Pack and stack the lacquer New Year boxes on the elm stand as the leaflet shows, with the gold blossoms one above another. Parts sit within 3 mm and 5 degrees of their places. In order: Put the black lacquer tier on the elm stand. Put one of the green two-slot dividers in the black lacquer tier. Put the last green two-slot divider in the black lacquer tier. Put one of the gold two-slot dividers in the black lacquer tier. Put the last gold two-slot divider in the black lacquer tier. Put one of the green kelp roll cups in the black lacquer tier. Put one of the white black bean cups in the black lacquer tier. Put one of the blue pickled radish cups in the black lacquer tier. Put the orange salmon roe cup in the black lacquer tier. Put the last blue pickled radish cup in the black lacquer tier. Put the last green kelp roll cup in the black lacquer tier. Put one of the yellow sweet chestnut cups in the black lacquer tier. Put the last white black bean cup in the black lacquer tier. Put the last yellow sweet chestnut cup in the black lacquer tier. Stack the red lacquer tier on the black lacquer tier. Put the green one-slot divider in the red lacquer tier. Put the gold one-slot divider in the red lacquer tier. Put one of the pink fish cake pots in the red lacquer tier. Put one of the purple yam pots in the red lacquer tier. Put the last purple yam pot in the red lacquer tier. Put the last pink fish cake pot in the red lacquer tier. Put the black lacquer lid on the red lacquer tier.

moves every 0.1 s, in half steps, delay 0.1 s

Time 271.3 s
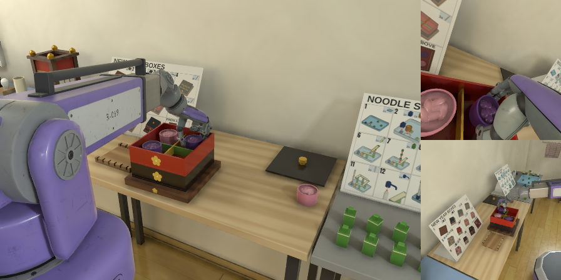C527 R486627496499600500585500552055t515512622i524582623m506581623r492530566l482531559e460572454

R501496498t500496500i500504500m500504500
R501492498500502500500t500497500m500504500r500500503l501500504
R501478498t500499500r500501505l500501505
R503464499l500501505
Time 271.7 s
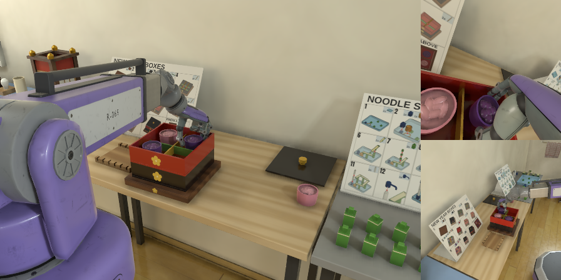C527 R486626496499600500585500553062t515508622i524585623m506585623r492530567l482531559e460571454

R506454496i500502500r500501503
R512450492r500500503l500501502
R532460484500494500500i500501500l500501502
R554472472500490500500r499500504l500500505
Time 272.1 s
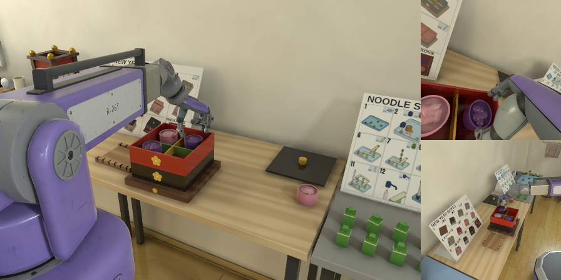C527 R486619496500600500585500553064t515508622i524587623m506586623r492531572l482532564e461564453

R580490459500484500500i500499500r499500504
R594504452500478500500r500501503
R600516448500474500500
R600520448500474500500r500500501l501501502
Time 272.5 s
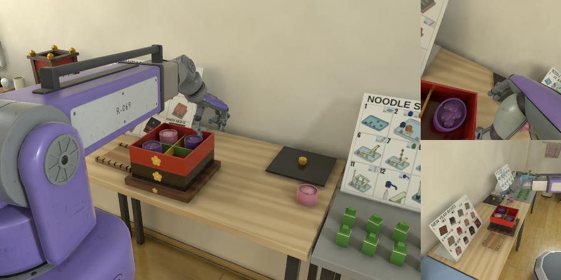C527 R499615490499600500580501560063t515508622i524587623m506586623r491531577l482532568e475562445

R600526448501472498500
R599528450501472498500
R599530450501474498500l500500501
R596530451500474500500
